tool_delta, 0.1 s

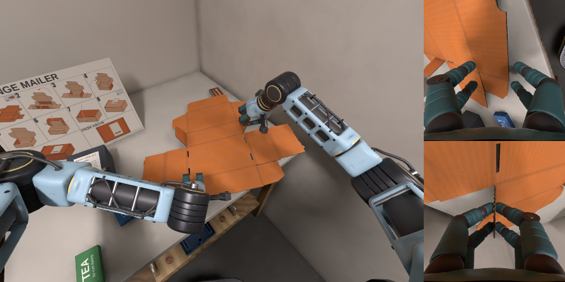R 129 452 514, -24 87 44, -97 -21 -13, 0, tips 18 -5 130, 19 7 130, -19 6 131, -19 -6 131. L -51 510 244, -5 85 53, 8 53 -84, 58, tips 18 37 131, 19 -37 131, -19 -37 131, -19 37 131. Base. Head -6 48. Camera 568, 0 75 67, 100 0 0

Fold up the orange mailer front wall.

R504497487503500507500t500524485i500465473m500465473r500534473 L497509516500501502501t500500500i500499500m500500500r500501500 B500500500 E500500
